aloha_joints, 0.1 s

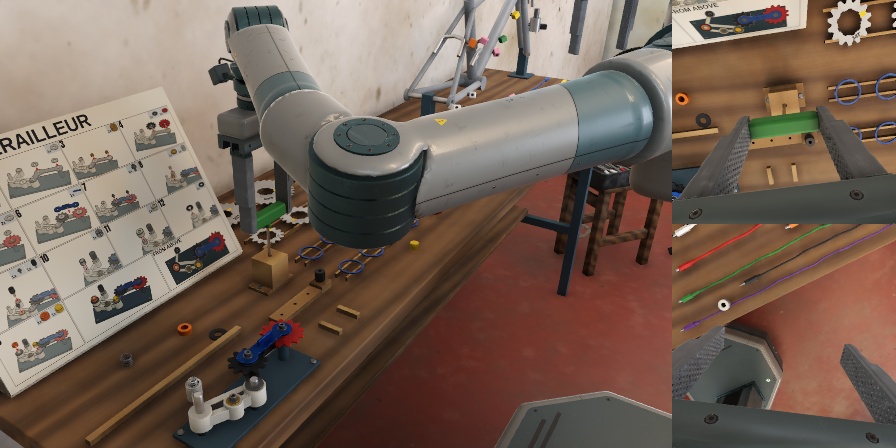R joints 123 94 -92 130 -71 114 -106, 327 -500 1009, 0 0 -100, -56 -83 0, 128. L joints 78 65 -67 105 88 -103 39, 555 433 902, 0 0 -100, 0 -100 0, 71. Torso joints 604. Base. Camera 3 1075 1323, 49 -74 -46, -83 -56 0
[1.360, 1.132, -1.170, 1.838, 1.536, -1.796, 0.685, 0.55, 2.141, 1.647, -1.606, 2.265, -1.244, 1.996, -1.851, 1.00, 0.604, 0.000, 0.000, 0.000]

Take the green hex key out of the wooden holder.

[1.423, 1.119, -1.147, 1.822, 1.578, -1.870, 0.717, 0.48, 2.141, 1.646, -1.606, 2.265, -1.244, 1.996, -1.851, 1.00, 0.604, 0.000, 0.000, 0.000]
